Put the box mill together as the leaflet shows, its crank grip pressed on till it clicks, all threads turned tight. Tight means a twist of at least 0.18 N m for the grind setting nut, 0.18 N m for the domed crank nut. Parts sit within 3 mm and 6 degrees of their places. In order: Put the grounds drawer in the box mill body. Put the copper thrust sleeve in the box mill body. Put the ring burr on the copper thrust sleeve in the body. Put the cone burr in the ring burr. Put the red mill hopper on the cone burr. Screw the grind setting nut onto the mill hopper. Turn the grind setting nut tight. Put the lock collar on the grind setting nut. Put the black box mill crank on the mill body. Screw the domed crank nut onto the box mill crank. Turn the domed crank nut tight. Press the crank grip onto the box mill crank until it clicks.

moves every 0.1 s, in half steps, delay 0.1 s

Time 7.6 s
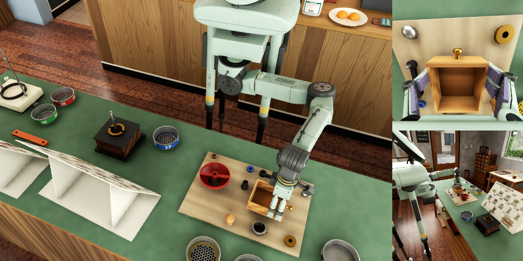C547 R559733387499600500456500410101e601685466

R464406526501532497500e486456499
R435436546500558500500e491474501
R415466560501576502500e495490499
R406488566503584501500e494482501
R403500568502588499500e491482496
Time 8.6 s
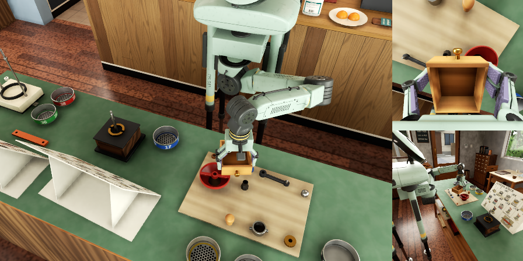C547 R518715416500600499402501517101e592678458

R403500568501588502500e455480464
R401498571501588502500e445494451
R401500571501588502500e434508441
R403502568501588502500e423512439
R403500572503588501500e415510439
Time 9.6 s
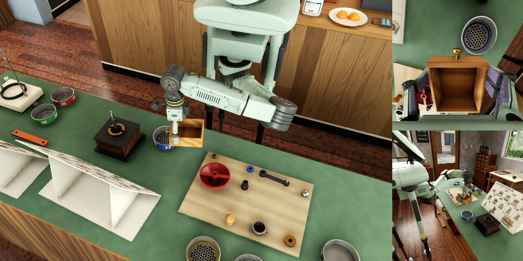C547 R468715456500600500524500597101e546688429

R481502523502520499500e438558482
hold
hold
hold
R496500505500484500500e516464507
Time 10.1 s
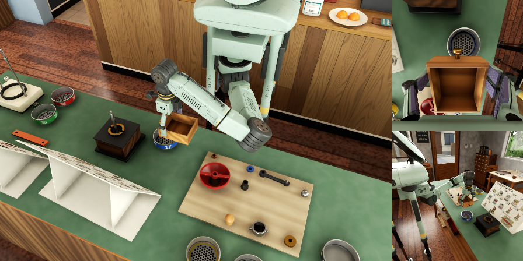C547 R464715460500600500538500592101e538695427

R492500514500464500500e531422516
R486498523500442500500e525408522
R480498528498424501500e508422521
R479500531500414500500e496432521
R480498533500412500500e486452515
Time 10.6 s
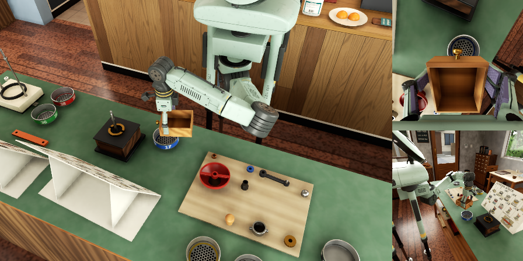C547 R461715466500600499490501600101e541675432

R478498534500412500500e481454516
R478500537501410502500e476468510
R479498536501410502500e469486502
R478500534500410500500e460502496
R477500532502412499500e461496500
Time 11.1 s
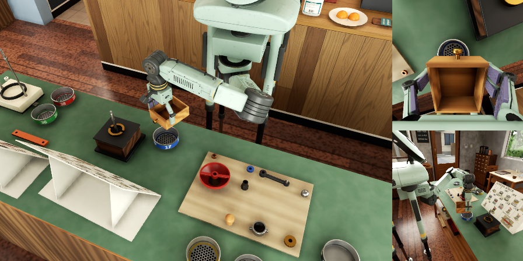C547 R456715474500600500425500566101e536668434

R478498534502412499500e463496501
R478498534500410500500e457504498
R478500534500412500500e453512496
R478500534500412500500e459500501
R480500533500412500500e461498505
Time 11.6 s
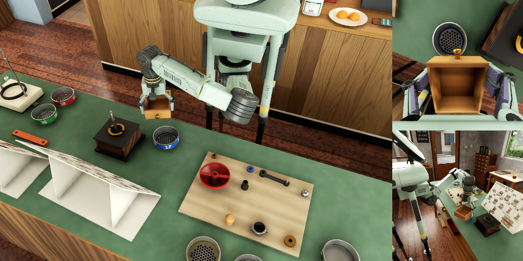C547 R449715484501600500402501481101e522668435

R478498534501412502500e457508502
R478498534503412501500e461502505
R478498534503410501500e460498508
R478500534500410500500e459498509
R478500534500410500500e456504508
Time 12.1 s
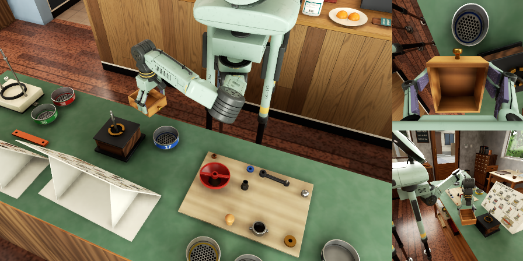C547 R444715493500600500448501415101e511668436

R478500534501410502500e460502510
R478500534501412502500e460506510
R478500534501412502500e462500514
R477500532502410499500e460500515
R477502532502410499500e459504513
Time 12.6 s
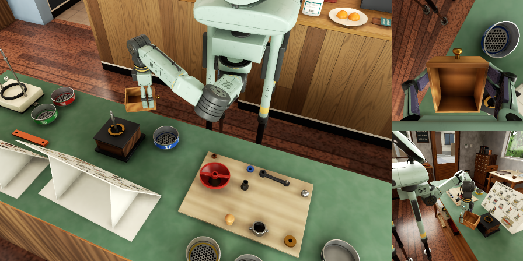C547 R438715502500600500529500404101e500668440

R477510532501412502500e461502516
R475522532499414503500e459512513
R471548522501424502500e463522508
R470576509500440500500
R475584497500466500500
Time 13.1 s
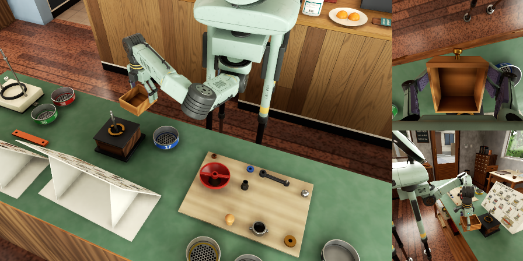C547 R431723510500600500587500451101e490672442

R481574488501488502500
R487548482
R492524479
R495510487
R496504493
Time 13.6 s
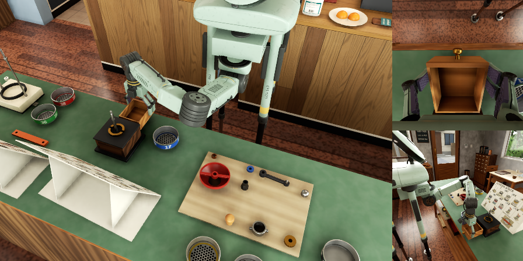C547 R426737506500600501592501460101e489678440

hold
hold
hold
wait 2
R500500496498498501500
R497500490
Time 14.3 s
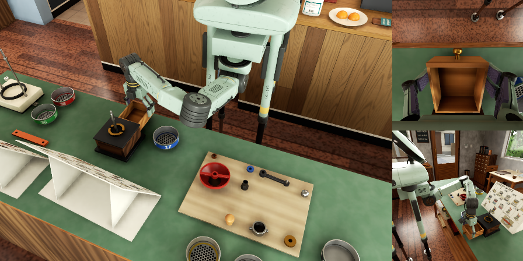C547 R426738506499600501592501460101e489678440

R494500490499498498500
R494502490
R494502490
R496500489
R496500489
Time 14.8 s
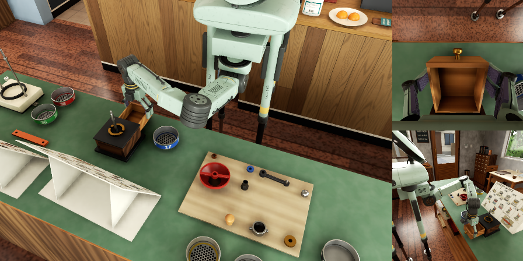C547 R424738502500600500592500461101e490678440

R496500489e506494499
R498498492
hold
hold
R498500497
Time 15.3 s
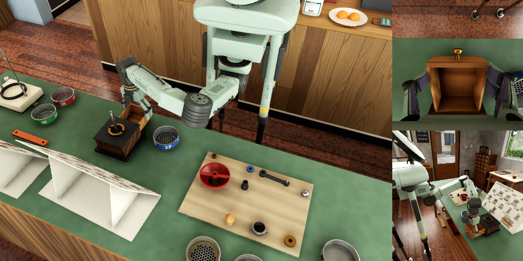C547 R424738501500600500592500461101e490678440

R492500484
R485500467
R482500455
R480500451
R482500459
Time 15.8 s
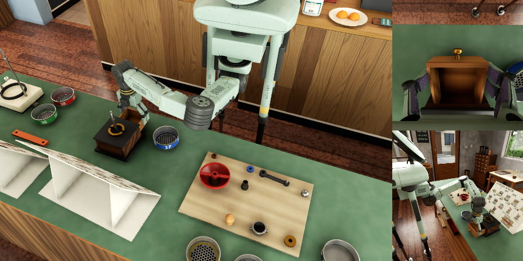C547 R420738492500600500592500461101e492680438

R485500467
R491500477
R495500487500500500511
hold
R499500498
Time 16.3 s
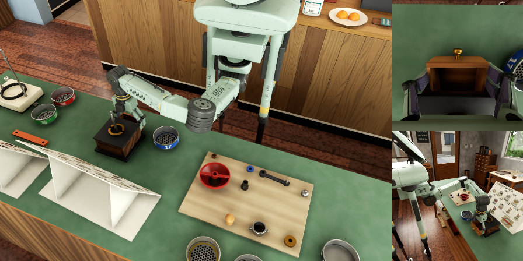C547 R418738487500600500592500461103e493681437

hold
hold
hold
R509502518e499492503
R516502539e494490506
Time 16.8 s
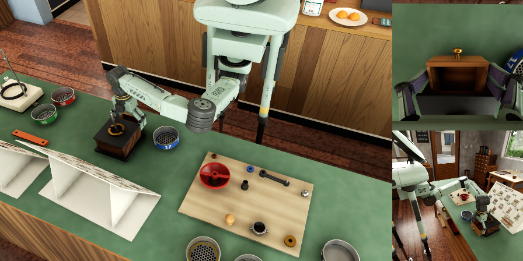C547 R418738487500600500592500461113e493681437

R521502555e489488509
R524502563
R519504566
R509502565
R491500552
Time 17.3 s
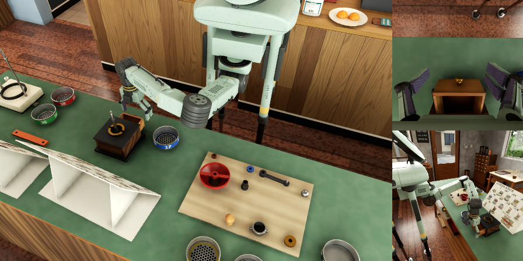C547 R423739502500600500592500461113e489678440

R473500537500500500468
R462500518
R461500505e475498517
R465500484
R473500463
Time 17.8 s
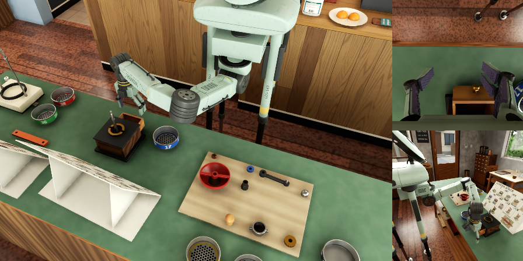C547 R414739508500600500592499461090e480678446

R477500451
R481500453
R486500464
R490500476
R493500485
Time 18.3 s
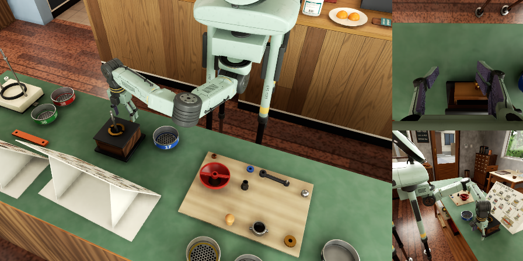C547 R410739498500600500592500461081e482681443

hold
hold
hold
R499500498
R497500495
R497500490e504492500
